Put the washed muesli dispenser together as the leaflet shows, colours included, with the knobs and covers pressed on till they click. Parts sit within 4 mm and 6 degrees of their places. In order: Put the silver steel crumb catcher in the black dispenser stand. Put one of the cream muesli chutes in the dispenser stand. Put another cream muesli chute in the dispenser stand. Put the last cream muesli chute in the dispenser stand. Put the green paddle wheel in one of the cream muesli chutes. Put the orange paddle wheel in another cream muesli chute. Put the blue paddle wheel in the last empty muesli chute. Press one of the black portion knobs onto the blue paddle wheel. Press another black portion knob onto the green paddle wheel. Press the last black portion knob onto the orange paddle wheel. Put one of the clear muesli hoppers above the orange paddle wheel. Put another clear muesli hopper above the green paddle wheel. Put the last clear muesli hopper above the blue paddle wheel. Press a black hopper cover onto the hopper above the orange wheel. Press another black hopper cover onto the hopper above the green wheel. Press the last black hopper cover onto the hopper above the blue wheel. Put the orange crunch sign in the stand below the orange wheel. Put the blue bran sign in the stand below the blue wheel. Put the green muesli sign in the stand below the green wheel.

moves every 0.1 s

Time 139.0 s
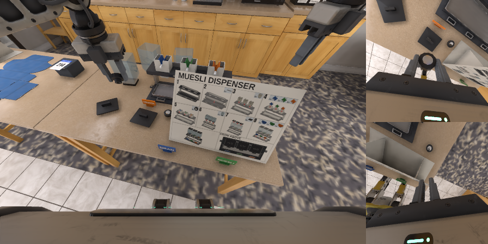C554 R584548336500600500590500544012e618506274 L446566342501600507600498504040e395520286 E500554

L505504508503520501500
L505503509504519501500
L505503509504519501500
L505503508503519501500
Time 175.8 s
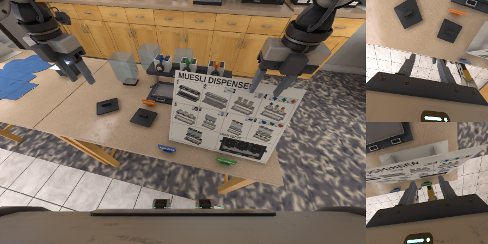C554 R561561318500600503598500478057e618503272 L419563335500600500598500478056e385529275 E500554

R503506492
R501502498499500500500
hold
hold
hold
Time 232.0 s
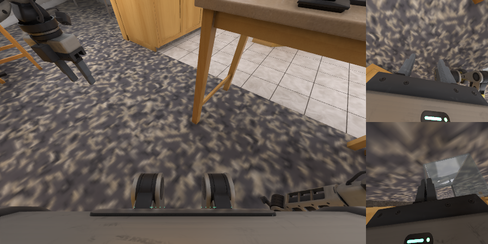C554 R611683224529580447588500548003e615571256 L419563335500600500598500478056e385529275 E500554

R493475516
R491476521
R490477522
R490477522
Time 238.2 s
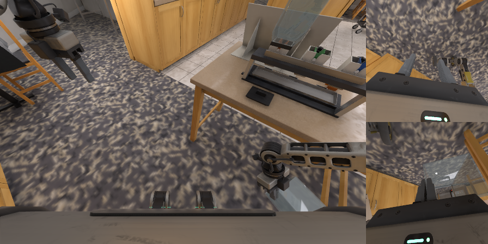C554 R594644260529579446588501548003e623549264 L419561335500600500598500479056e386528275 E500554

R500478500e500478500 L500479500e500478500
R500480500e499479501 L500480500e500479500
R500483500e498480503 L500483500e499479499
R500485500e498483503 L500486500e499482499
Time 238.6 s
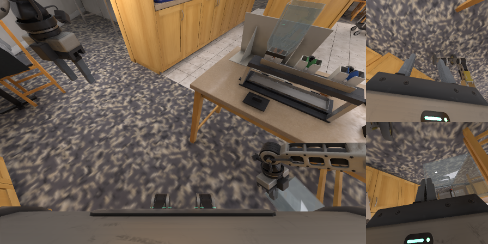C554 R594645260529579446588501548003e622550264 L419562335500600500598500478056e385529275 E500554

R500488500e499487501 L500489500e500488499
R500491500e500492500 L500492500e500493500
Re500496501 L500496500e499496500
hold
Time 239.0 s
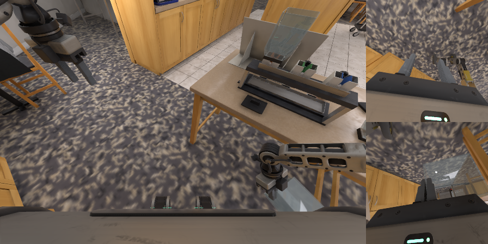C554 R594646260529579446588501548003e622550265 L419563335500600500598500478056e385529275 E500554

R500498500
hold
hold
hold
R500497500 L500498500
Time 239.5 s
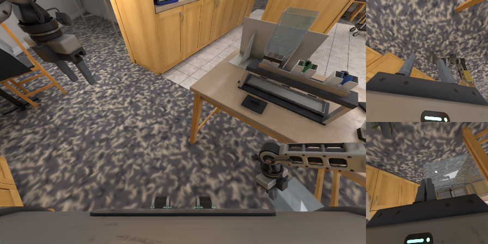C554 R594646260529579446588501548003e622550265 L419563335500600500598500479056e385529275 E500554

R500492500e500493500 L500492500e500493500
R500487500e500486500 L500486500e500486500
R500486500e500485501 L500486500e500485500
R500491500e500491501 L500492500e500491500
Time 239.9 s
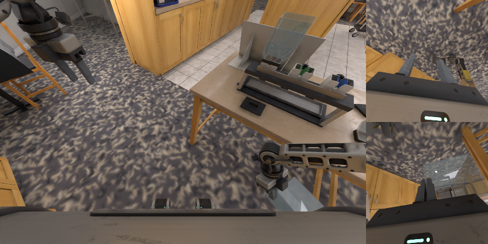C554 R595646260529579447588501548003e622550265 L419563335500600500598500478056e385529275 E500554

hold
hold
R499498501
R497495507501500501500
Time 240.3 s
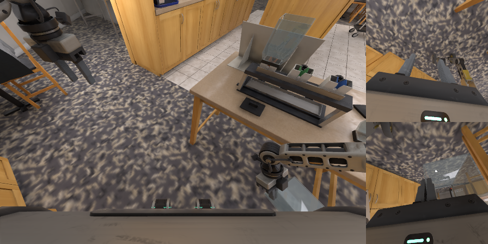C554 R594645260529579446588501548003e622550265 L419563335500600500598500478056e385529275 E500554

R494491515503500502500
R491485523505499504500
R489480530506499505500
R489477532507499505500
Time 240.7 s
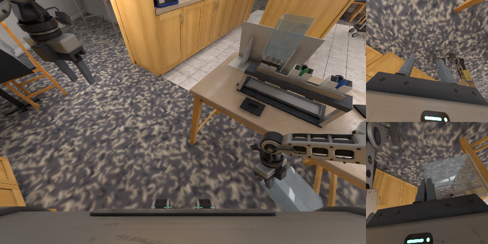C554 R590639271523585454587503549003e623547265 L419563335500600500598500479056e385529275 E500554

R489476532507499505500
R491474532508499504500
R492473532508499504500
R494473531509499503500
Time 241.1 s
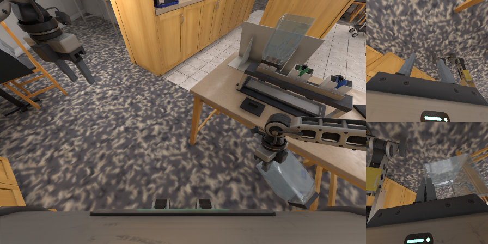C554 R586628285518592465586503551003e625542264 L419563335500600500598500478056e385529275 E500554

R495472530510500502500
R497471529510501501500
R498470529510501501500
R500470529511502500500
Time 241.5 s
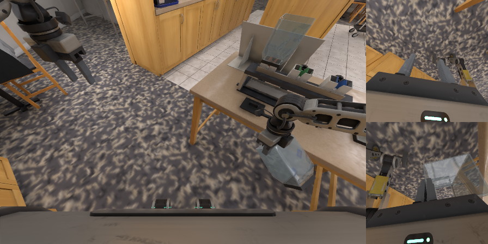C554 R585615297515597480586497550003e626537263 L419563335500600500598500478056e385529275 E500554

R502469529512503499500
R504470527513504498500e503488496
R505472525513505498500e503487496
R506474524512506497500e502492497
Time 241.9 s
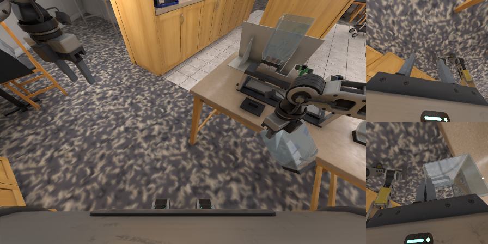C554 R586603309516599498589487543003e628532261 L419563335500600500598500478056e385529275 E500554

R508476522511508497500e503495495
R509479519510508497500e503495495
R509481518511509497500
R509483517510509497500
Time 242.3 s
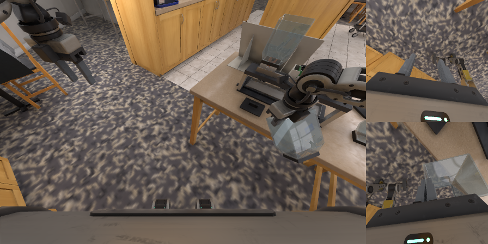C554 R590594317520597511593478528003e628531259 L419563335500600500598500478056e385529275 E500554

R510484516510509497500
R511485515509510497500
R511487514509510497500
R511488514509510498500
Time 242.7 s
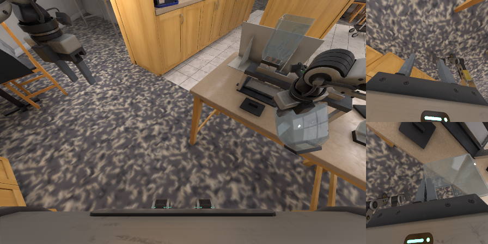C554 R595589324526594521595472511003e629530258 L419563335500600500598500478056e385529275 E500554

R511489513509511498500
R512489512509511498500
R512490511509510498500
R512492511509510498500
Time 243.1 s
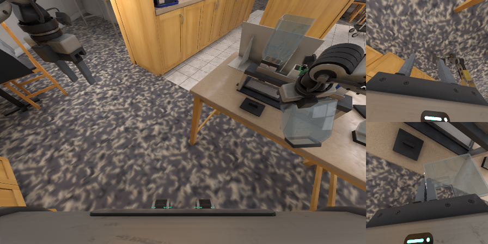C554 R600584329531590530595470491003e629529258 L419563335500600500598500478056e385529275 E500554

R512493511508511498500
R512493510508511498500
R512493510509511498500
R512494509509511499500
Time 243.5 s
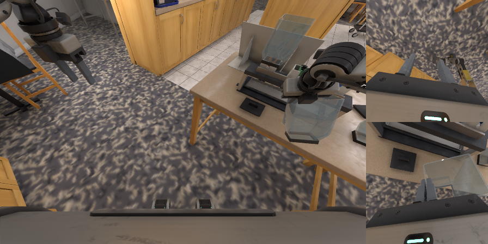C554 R605582333538585536591471472003e629530258 L419563335500600500598500478056e385529275 E500554

R513495509508510499500
R513496508508510499500
R513496508509511498500
R514496508509511498500
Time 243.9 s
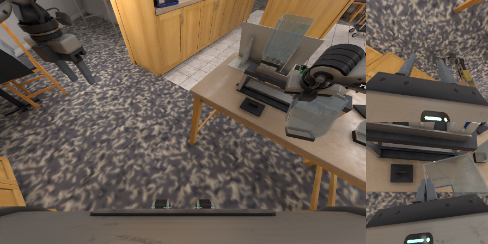C554 R611580337545580540585475454003e629530258 L419563335500600500598500478056e385529275 E500554

R514496508509510499500
R513497508509510499500
R514498507509510499500
R514498507509510499500
